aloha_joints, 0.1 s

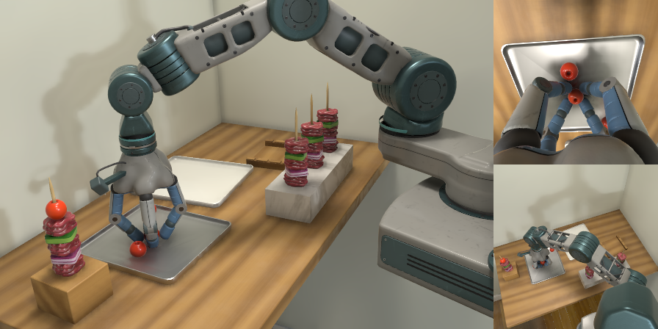R joints 6 -65 48 71 0 62 89, 479 397 23, 0 0 -100, 86 -51 0, 25, tips 0 -22 157, 23 0 157, 0 22 158, -22 0 157. Torso joints 509. Base. Camera -252 828 507, 68 -62 -40, -69 -72 -5
[0.105, -1.126, 0.842, 1.231, -0.001, 1.074, 1.562, 0.16, 0.000, -0.022, 0.157, 0.023, 0.000, 0.157, 0.000, 0.022, 0.158, -0.022, 0.000, 0.157, 0.509, 0.000, 0.000, 0.000]

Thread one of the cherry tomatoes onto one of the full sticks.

[0.130, -1.149, 0.764, 1.267, -0.001, 1.115, 1.561, 0.06, 0.000, -0.020, 0.156, 0.016, 0.000, 0.154, 0.000, 0.016, 0.156, -0.016, 0.000, 0.154, 0.509, 0.000, 0.000, -0.001]
